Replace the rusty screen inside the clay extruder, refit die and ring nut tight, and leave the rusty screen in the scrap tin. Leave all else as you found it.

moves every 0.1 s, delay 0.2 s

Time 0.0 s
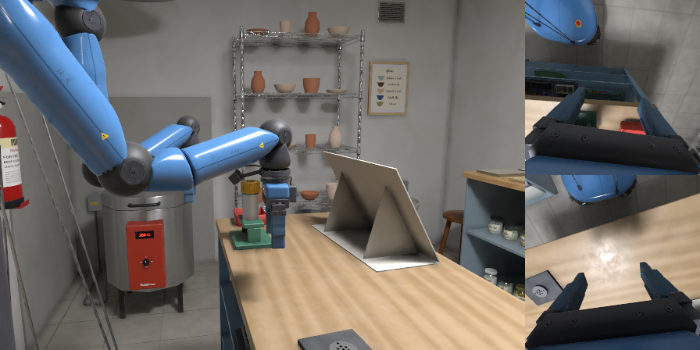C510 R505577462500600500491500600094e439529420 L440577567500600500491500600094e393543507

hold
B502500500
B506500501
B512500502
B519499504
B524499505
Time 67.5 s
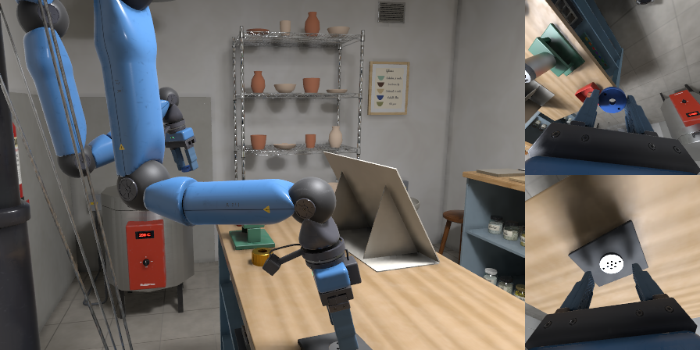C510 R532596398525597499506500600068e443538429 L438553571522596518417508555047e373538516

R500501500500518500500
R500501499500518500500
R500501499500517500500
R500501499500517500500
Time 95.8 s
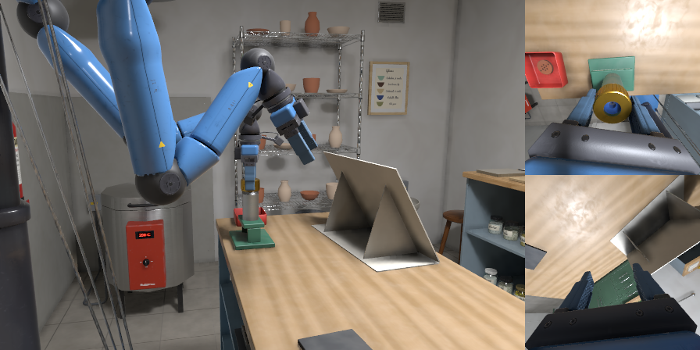C510 R527531477552584513520473594071e449538438 L490564546500600500483500402059e415521523

L499501501500554500500
L499501501500554500500
L500501501500553500500
L500501501500553500500
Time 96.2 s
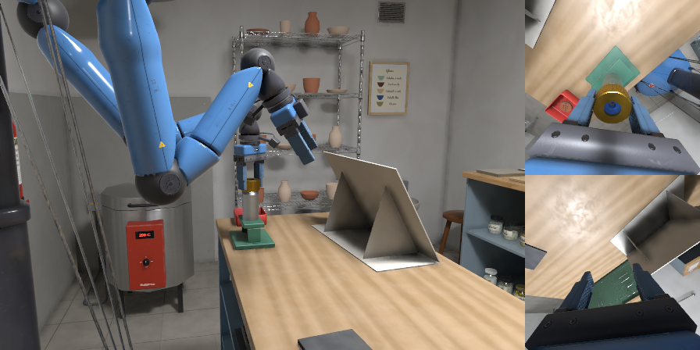C510 R527531477552584513520473594071e449538438 L490564546500600500417500444059e415521523

L500501501500554500500
L500501502500554500500
L500501502500554500500
L500501502500553500500
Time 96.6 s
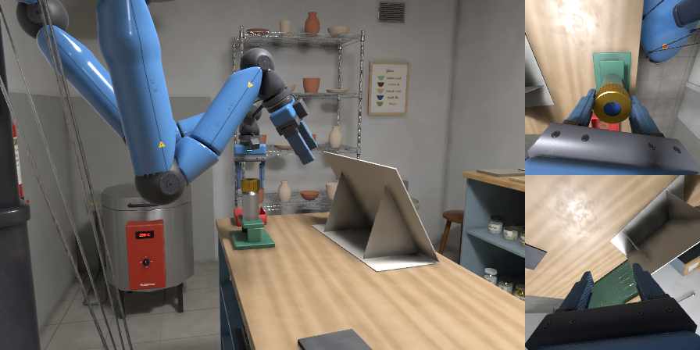C510 R527531477552584513520473594071e449538438 L489564546500600500405500531059e415521523

L500501501500553500500
L501501501500554500500
L501501501500554499500
L501501501500554499500
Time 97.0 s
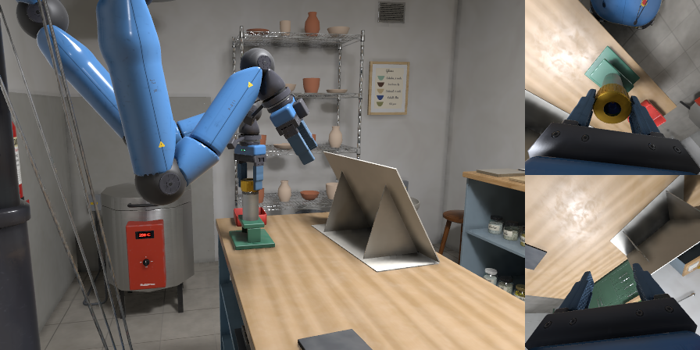C510 R527531477552584513520473594071e449538438 L489564546500600500447500585059e415521523

L501501501500553500500
L501501501500554500500
L501501501500554500500
L501501501500553500500
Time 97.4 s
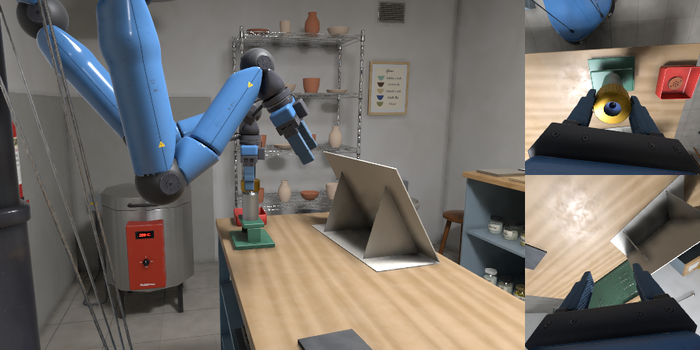C510 R527531477552584513520473594071e449538438 L489564546500600500525500597059e415521523

L501501500500553500500
L501501500500554500500
L501501500500553500500
L500501500500553500500
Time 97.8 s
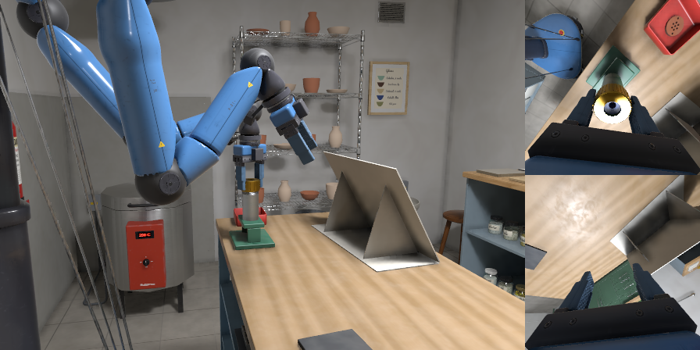C510 R527531477552584513520473594071e449538438 L489564547500600500587500549059e415521523

L500501500500554500500
L500501500500553500500
L500501500500553500500
L500501500500553500500
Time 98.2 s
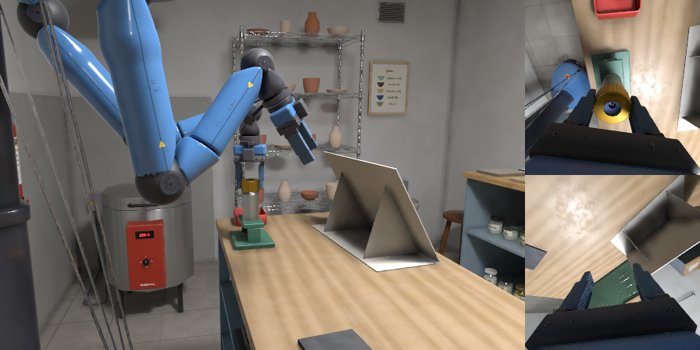C510 R527531477552584513520473594071e449538438 L490565547500600500592500461059e415521523

L500502500500549500511
L500502500500530500500
L500502500500507500500
L499502500500480500500
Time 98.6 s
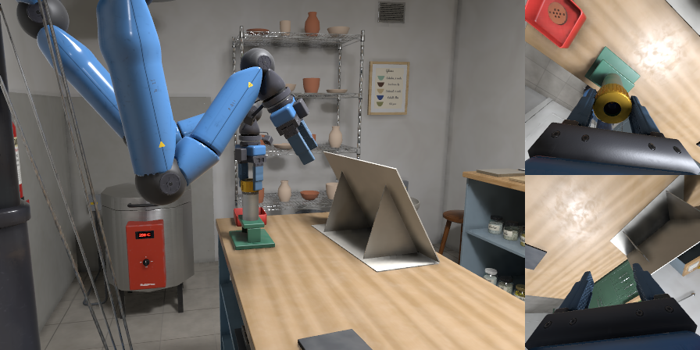C510 R527531477552584513520473594071e449538438 L490565546500600500557500418059e415521523

L500501500500458500500
L500499500500450500500
L500499500500449500500
L499499500500449500500
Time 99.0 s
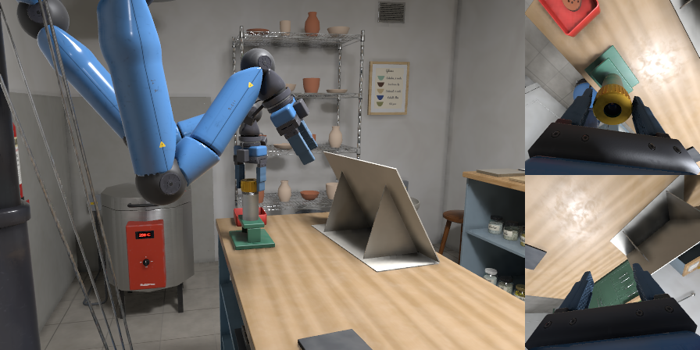C510 R527531477552584513520473594071e449538438 L490565547500600500590500456070e415521523

L500499500500449500500
L500500500500448500500
L500500500500448500500
L500500500500449500500
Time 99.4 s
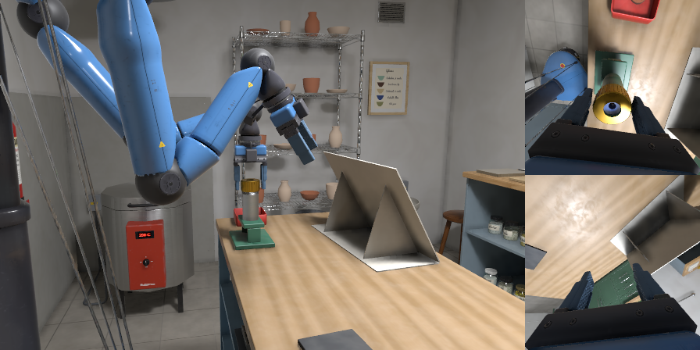C510 R527531477552584513520473594071e449538438 L490565547500600500591500541070e415521523

L500500500500449500500
L500500499500449500500
L500499499500449500500
L499499500500449500500
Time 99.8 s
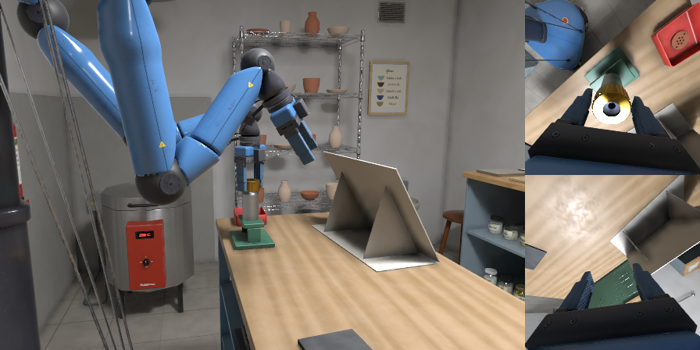C510 R527531477552584513520473594071e449538438 L490565547500600500545500589070e415521523

L500500500500448500500
L500500500500448500500
L500500500500449500500
L499500500500449500500
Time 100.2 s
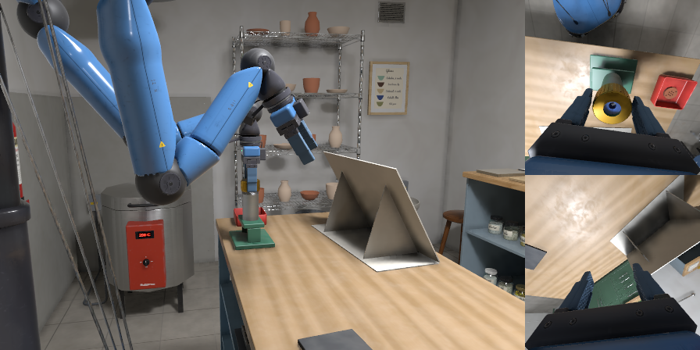C510 R527531477552584513520473594071e449538438 L490565546500600500468500595070e415521523

L500500500500449500500
L500499500500449500500
L500499500500449499500
L500500500500449499500
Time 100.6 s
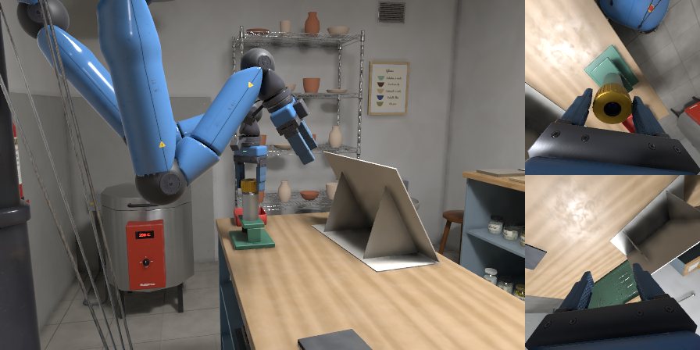C510 R527531477552584513520473594071e449538438 L490565547500600500407500536070e415521523

L499500500499449500500
L500499500499449500500
L500500500500452500460
L500500500500470500460
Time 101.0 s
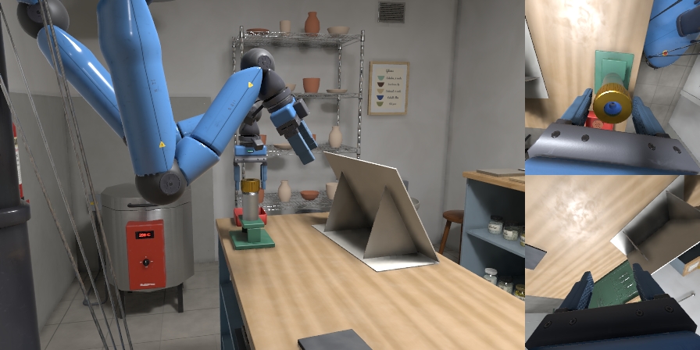C510 R527531477552584513520473594071e449538438 L490565547500600499405500469070e415521523

L500500500500489500460
hold
L500499500500500500460
L501499500500501500490
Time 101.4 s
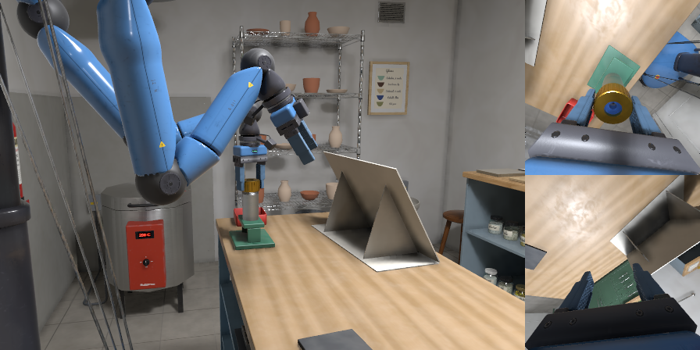C510 R527531477552584513520473594071e449538438 L489565547500600500417500445059e415521523

L501499500500501500490
L500499500500500500490
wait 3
L501499500500522500500
L501499500500544500500
L500499500500551500500
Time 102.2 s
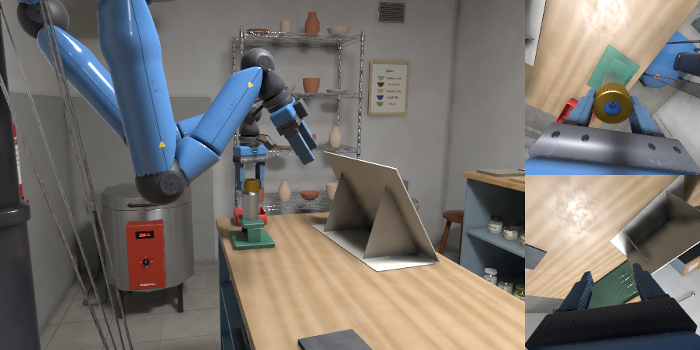C510 R527531477552584513520473594071e449538438 L489565547500600500410500456059e415521523

L500499500500551499500
L500499500500551499500
L500499500500552499500
L500499500500552499500
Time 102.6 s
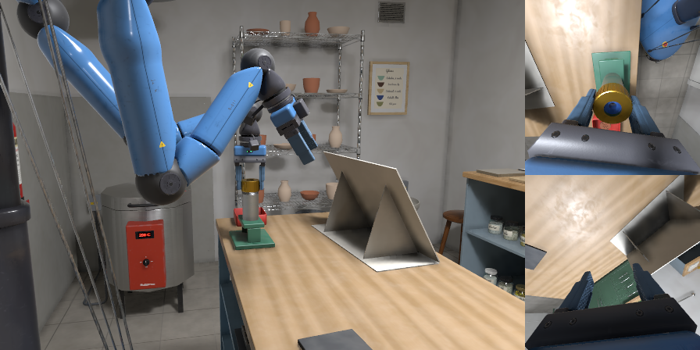C510 R527531477552584513520473594071e449538438 L490565547500600500403500523059e415521523

L500499500500551499500
L500499500500551499500
L499499500500551499500
L499499500500551500500
